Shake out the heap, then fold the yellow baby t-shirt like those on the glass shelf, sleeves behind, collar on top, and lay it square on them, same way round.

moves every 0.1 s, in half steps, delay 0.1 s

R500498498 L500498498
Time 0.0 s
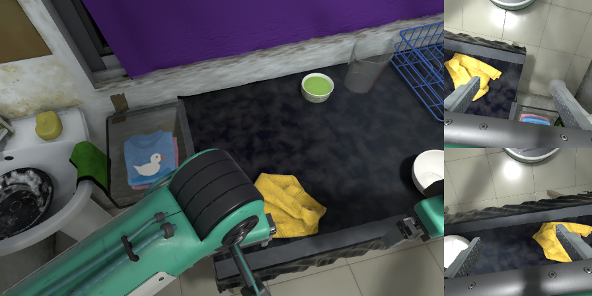C558 R579629285500600500403500474110e671588277 L497619276500600501403501474110e424577219

B503499500
B512496500
B523493500
B534490500
B543487500
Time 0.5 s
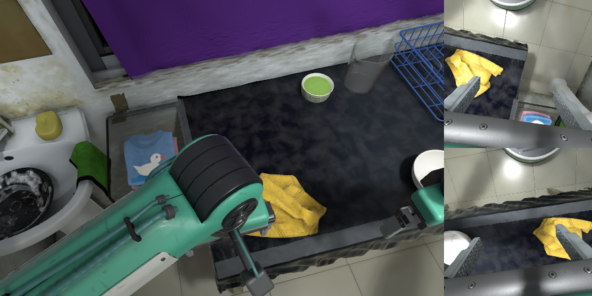C558 R579629294500600500403500474110e671588287 L497619284500600501403501474110e424577229

B549485500
B553484500
B554484500
B551484500
B546486500
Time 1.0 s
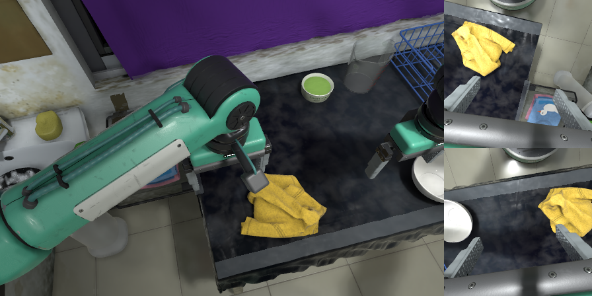C558 R580629323500600500403500474110e672588315 L498619314500600500403500474110e425577257

B540488500
B531491500
B520494500
hold
hold
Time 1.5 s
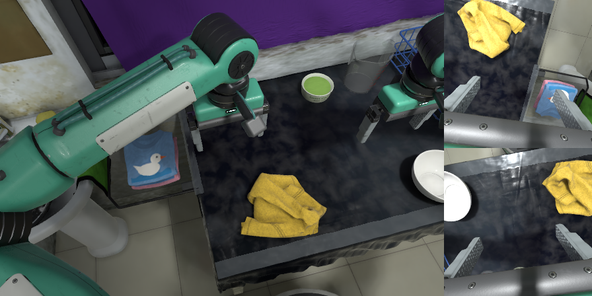C558 R581629338500600500403500474110e672588329 L499619329500600500403500474110e426577271

hold
hold
hold
hold
hold
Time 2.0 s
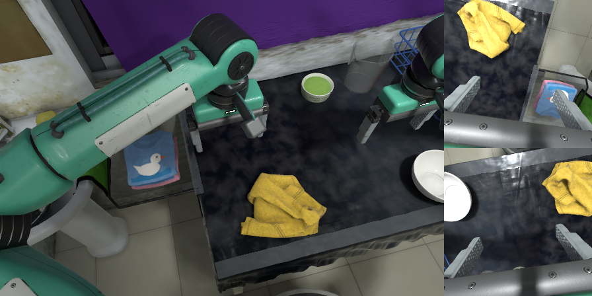C558 R581629337500600500403500474110e672588330 L499619328500600500403500474110e426577271

hold
R497502496500498500497 L503504493502504500497
R493510497500496500493 L505512493502510500494
R491514496498494502500 L506518491502514500500
R491514494498494502497 L508518488504516499500
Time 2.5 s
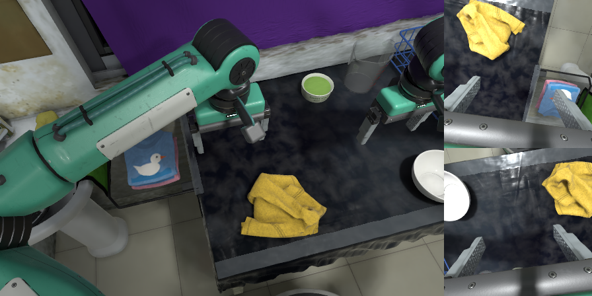C558 R580630337499600500404499472103e672588330 L500621327501600501402501479110e425578272

R489516494498494502500 L512520486506518499500
R487518494498492502497 L511522484504520499493
R487520494498492502500 L511526484504522499500
R486522492498492502496 L513526483506524499497
R484524493498490502500 L513528481506526499500
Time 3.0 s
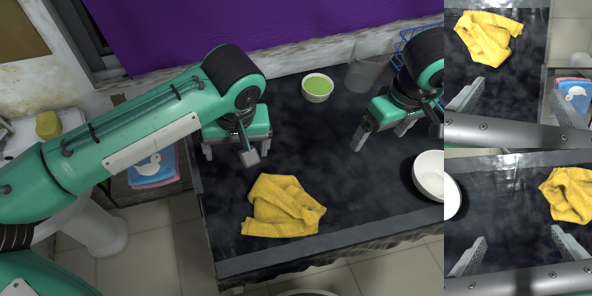C558 R576636336497600498406497465093e670592332 L503628323502600506400502499095e423582271

R484524493498490502497 L513530481506528499497
R482524493499490504500 L515532481508528499500
R482526493499488504497 L517532481508530499497
R482526491499488504500 L517532481508532499500e496516499
R482528491498488502496 L516534479508534499497
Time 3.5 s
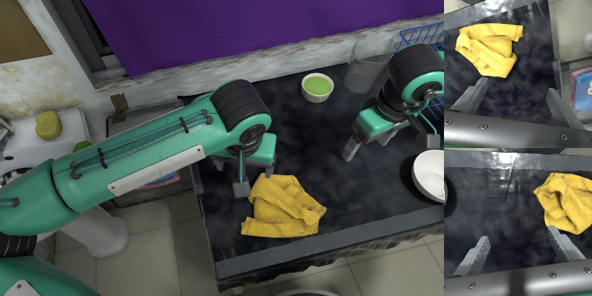C558 R572644335495600496411493456087e667596334 L507637319505599512404502526089e421587270

R480528494498488502500 L516536479508536500500
R480530494499488504497 L516538479508536500497
R480530494499488504500 L518538478508536499500
R480530492497488505497e485512507 L518536478508536499497
R480528492496488503500e483512507 L518538478508536499500e493522497
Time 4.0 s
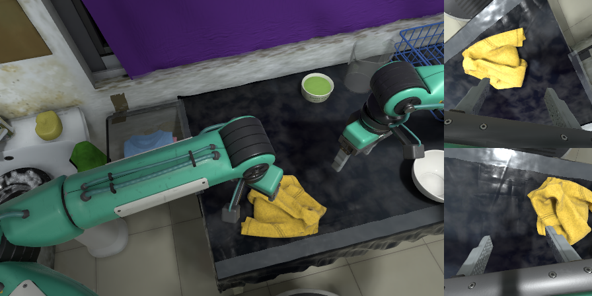C558 R566652333492599493417490446077e663601336 L511647314510598517418499557080e420594270

R482528491498488502496 L516538479508538499497e495520497
R482528491499488504500 L518536478508538499500e496526499
R480532494499488504497 L518536478508536499497e496528499
R480530494497488505500 L518536478508534499500
R482528493496488503497 L516534479508534499497
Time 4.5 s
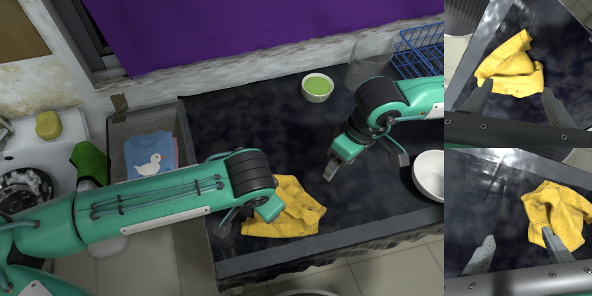C558 R561660332490599490424486437070e659605338 L516657309517597519441494581074e419600269

R482526493498488502500 L516534479508534499500
R482526493499488504496 L515532481508532499497
R484526493499490504500 L515534481508530499500
R484524493499490504497 L515532481506528499497
R484524493498490502500 L515530481506526499500
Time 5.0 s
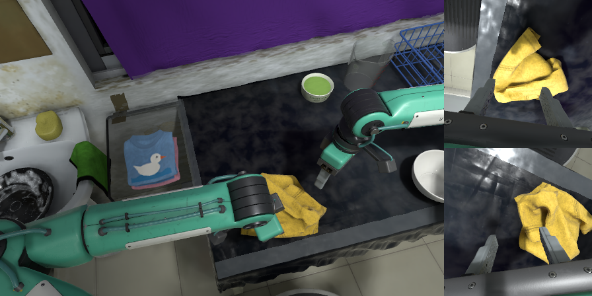C558 R556668330488598487431483430060e655611340 L520667304524595520467489594065e418607269

R487522494498492502497 L513526483506524499497
R487520494498492502500 L512526486506522499500
R489518494498492502496 L512524486504520499497
R489518494498492502500 L512522486504518499500
R489516496500494502497 L510518488504518499496
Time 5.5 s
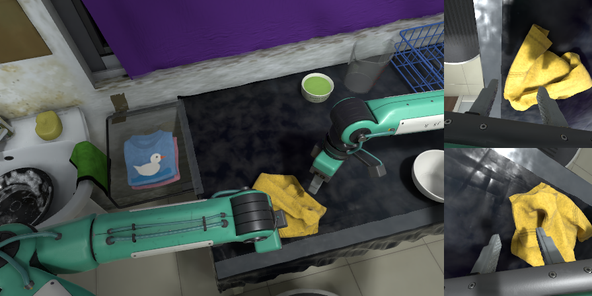C558 R553673329488598484436480425053e652614341 L523673301528594519485485598059e418611269

R491512496500494502500 L508516488504514499500
R493510495 L506512491502512502500
L505506493
L504502497502502500500
hold
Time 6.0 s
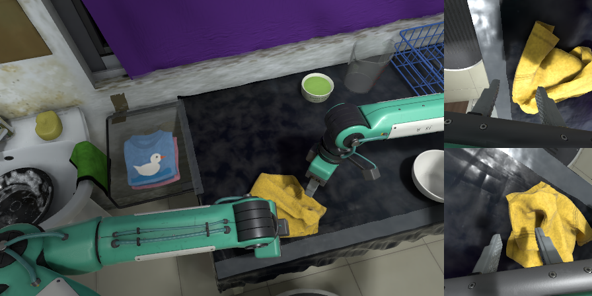C558 R551676329488598484439480423050e650616341 L524677299530594518495482598055e418614269

hold
hold
hold
L502498498
R502496498500498500500 L502496498
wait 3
R500508498 L504508499
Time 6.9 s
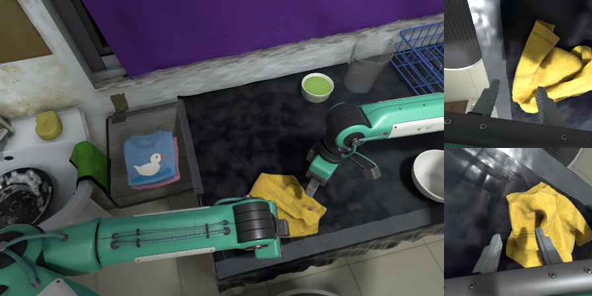C558 R551676329488598484440480423050e650616341 L524677299530594518495482598055e418614269

R499518494 L509516502
R499526492 L511524504e511508514
R497528493 L511528506e511510514
R497534493 L512532508e513520514
R497536493 L513534506
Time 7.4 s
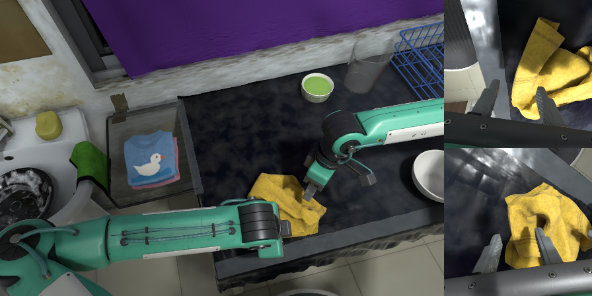C558 R550682328488598484440480423050e649619341 L527682300530594518495482598055e420616271

R497534493 L513532506
R497530493 L511528506500500500500
R499526492 L511524504
R499520494 L509520502
R499510496 L504510501
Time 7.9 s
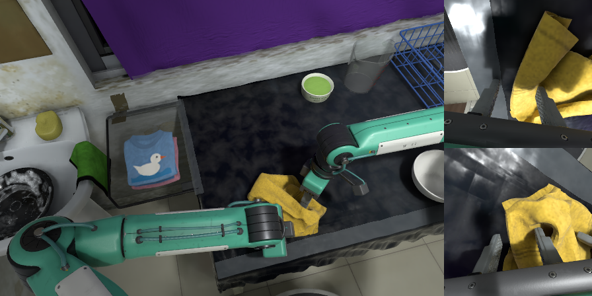C558 R549691326488598484440480423050e648624341 L530691302530594518495483598054e424623275

R500502498
hold
hold
R502498498500500502493 L502504500502500500493
hold
hold
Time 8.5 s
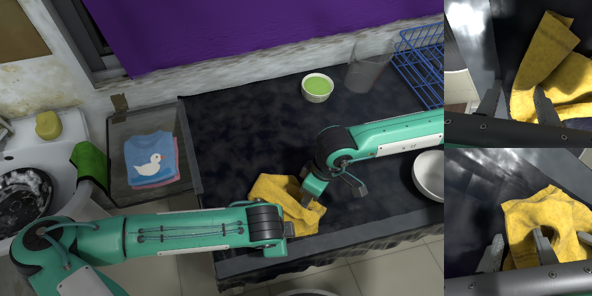C558 R549691326487598484440479423043e648625340 L530691302530594518495483598048e424623275

R500500500 L502504500
R500500500500500500493 L502504500502500500492
hold
hold
hold
R502500498500500500493 L502504500502498500492
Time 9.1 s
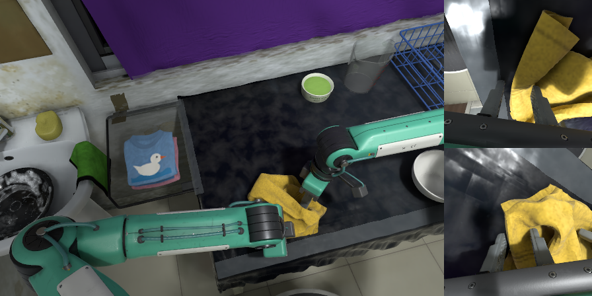C558 R549692326487598484440479423036e648625340 L530691302530594518495483598040e424623275

hold
L502504500500500500500
hold
hold
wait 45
R500500500500500500492 L502504500502500500492
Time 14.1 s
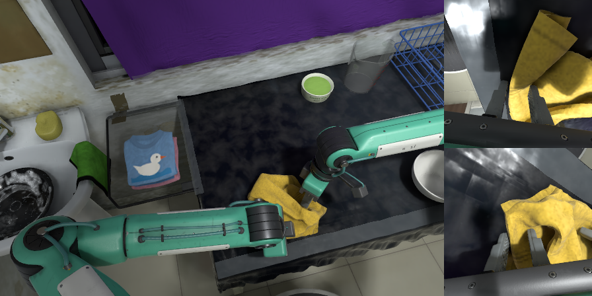C558 R549692326487598484440479423029e648625340 L530691302530594517495483598032e424623275

hold
hold
L502504500
R502500498500500500493 L502504500502500500490
L502506500502500500490
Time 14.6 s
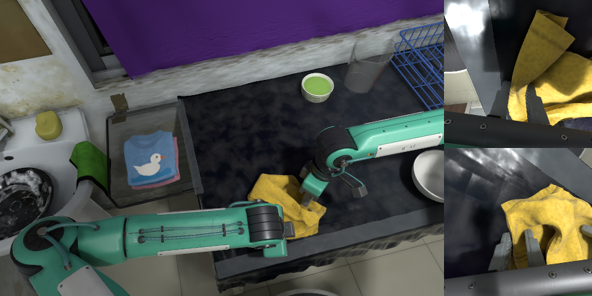C558 R549692326487598484440479423014e648625340 L530692302530594518495483598015e424623275

L502504500
L502504500500498500500
R500500500500500500494 L502504500500498500495
L502504500500500500500
hold
hold
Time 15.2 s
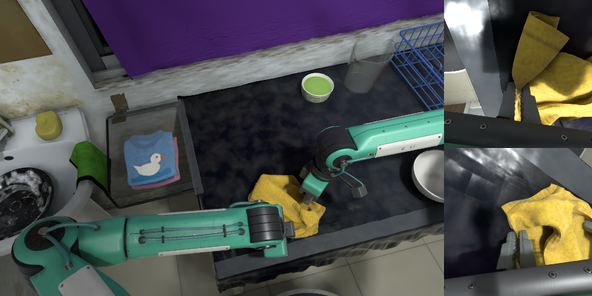C558 R549692326487598484440479423006e648625340 L530692302530594518495482598008e424623275

R502500498500500500495 L502504498500500500495
hold
hold
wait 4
R502490500500506500500e502488502 L498496498
R506480501500514500500 L496486501498498500500
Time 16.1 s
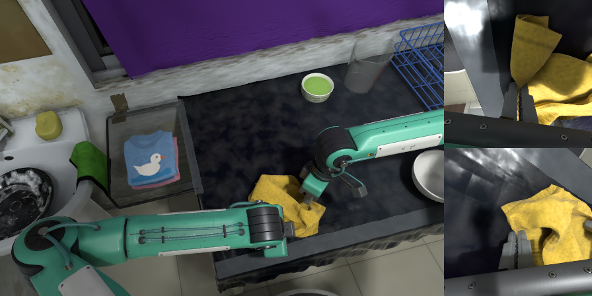C558 R549692326487598483440479423003e648625340 L530692302530594519495482598004e424623275

R509472502500518500500 L494476503500496502500
R511468502500522500500 L493468503
R511464502500526500500 L493462503500496502500
R510460500500528500500 L491460504500496502500
R513458502498530500500 L491458506502496502500
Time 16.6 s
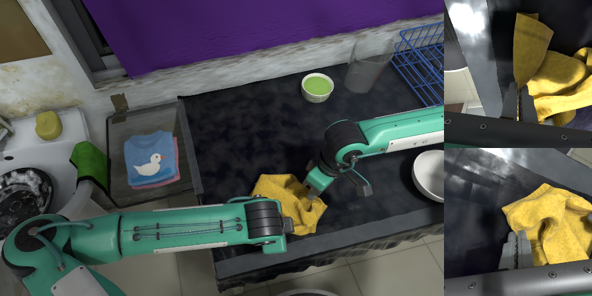C558 R552684327484598486426479437003e653620340 L528684303528594520492482598004e423618274

R513454502498532500500 L489454506502496502500
R515452503500532500500 L489450506501496504500
R513452504500534500500 L489450506501494504500e496464499
R513450504498534500500 L491450508e495464497
R513450502498534500500 L489452508502496502500e495466495
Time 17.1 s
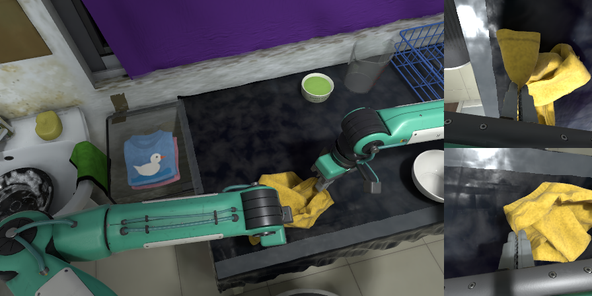C558 R555673328480598490412478459003e658616338 L525673305525594522489480597004e421611274

R511450502498532500500 L490450510502496502500
R511452502498532500500 L490450510500494502500
R508454500498530500500 L490452510501496504500
R506452501498528500500 L492454510500496502500
R506454501498526500500 L494454509500496502500
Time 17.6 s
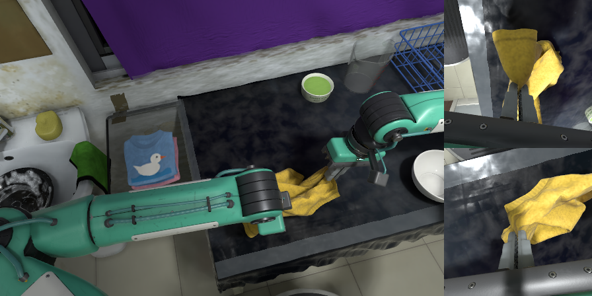C558 R558659329477597495403477489003e663608337 L522659308522595524486479597004e420601272

R505454503498526500500 L492454512
R505454505498528500500 L492452514502498502500
R503452507498528500500 L492452514502496502500
R501450508498526502500e506472497 L493450516
R502450510498528502500e501468496 L491450516500498502500
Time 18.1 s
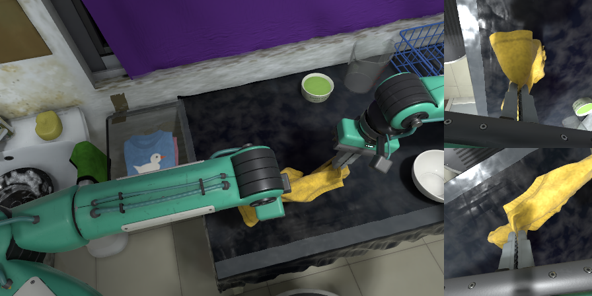C558 R559647330476597499404476514003e664601336 L520647312520595525483478596004e420594271

R500448510496528503500 L491448518500496502500e501472496
R500446512496528503500 L492448520502496502500e503468495
R501444514498530502500 L492446520
R501448514498532502500 L492448520500498502500
R499446515498530502500 L490446522500496502500
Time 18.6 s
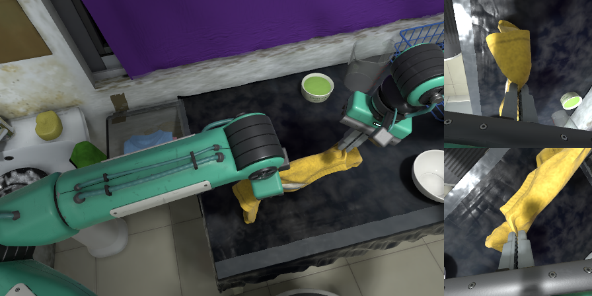C558 R559634333474596503411474537002e665595335 L518634317519595527481477595004e421588270

R499446515496530503500 L490446520502496502500
R499448516497530505500 L492446520
R499448516499530504500 L492446522502498502500
R499448516498530502500 L492448522500496502500
R499448516496530503500 L490448520e508474500
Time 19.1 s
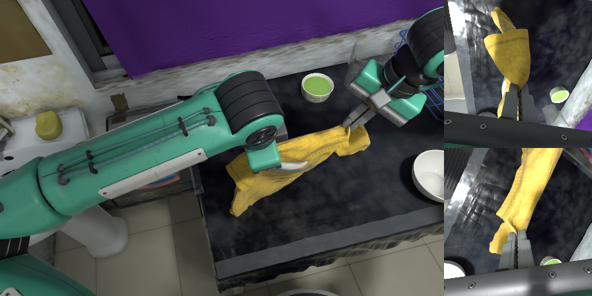C558 R558620338472596508426473561002e664588334 L515620323517594528479476595004e422582270

R497450517497528505500 L490450520
R497450517499528504500 L492450520502498502500
R499454516498528502500 L494454520502496502500
R499454515498526502500 L492454520
R499458515498524502500e491474496 L491458518500498502500
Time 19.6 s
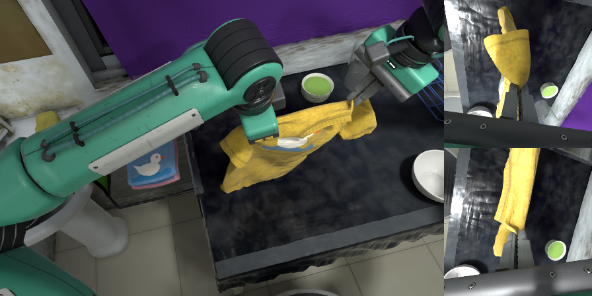C558 R558606343472595513447473580002e662580333 L513606329515595529477475594004e425575270

R499458515498524502500e491470494 L493460518500498502500
R498460513498524502500e489480498 L495460515502498502500
R498464513498522502500e489482498 L494462513
R500468510498518502500 L492468514500498500500
R500470508500516502500 L494470511500498500500
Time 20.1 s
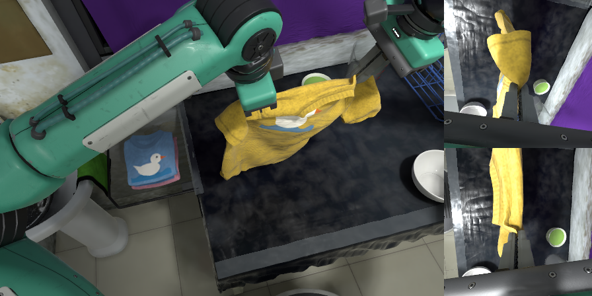C558 R557597347473595517464474589002e660575332 L511597334514594530476474594004e427572271

R500474508500514502500 L496472509
R501476506500512500500 L497476507502498502500
R502484502500508500500 L498486502
hold
hold
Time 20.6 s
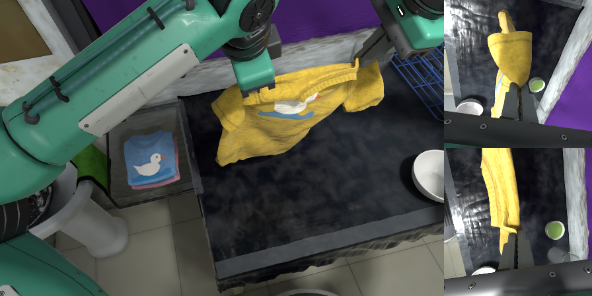C558 R557591349473594519475474593002e658571331 L510591337514594530475474593004e429570272

hold
L500498498
hold
L500498498
hold
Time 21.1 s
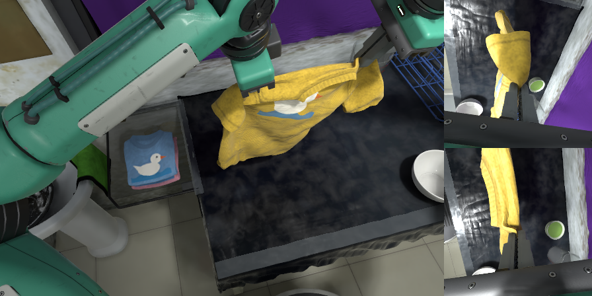C558 R557591349473594520475474593002e658571331 L510591337514594530475474593004e429570272

hold
hold
hold
hold
hold
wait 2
